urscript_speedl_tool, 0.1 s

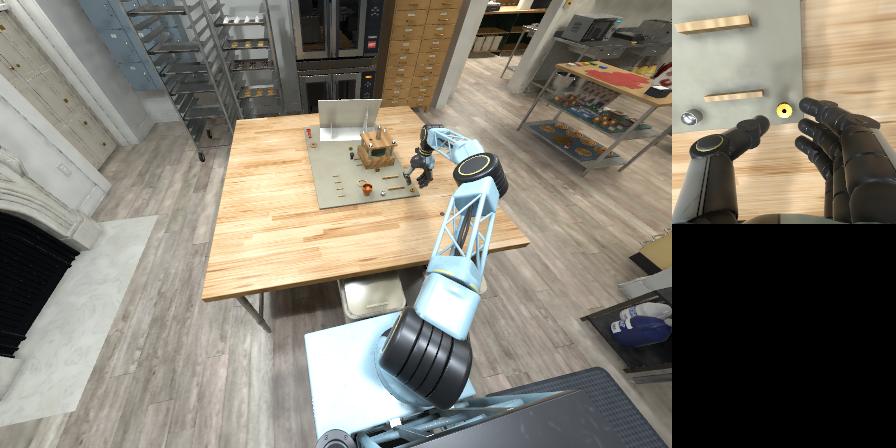R 436 803 965, 0 100 1, 100 0 4, 38, tips 0 -32 176, 30 28 178, 0 30 178, -30 28 178. Base. Camera 1791, 0 77 64, 100 0 0

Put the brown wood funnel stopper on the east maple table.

speedl(in_tool([-0.006, -0.005, -0.047, 0.00, 0.00, 0.00]), a=5)
rq_move(194)
set_thumb([0.000, 0.000, 0.000])
set_index([0.000, 0.000, 0.000])
set_middle([0.000, 0.000, 0.000])
set_ring([0.000, 0.000, 0.000])
set_base([0.000, 0.000, 0.00])
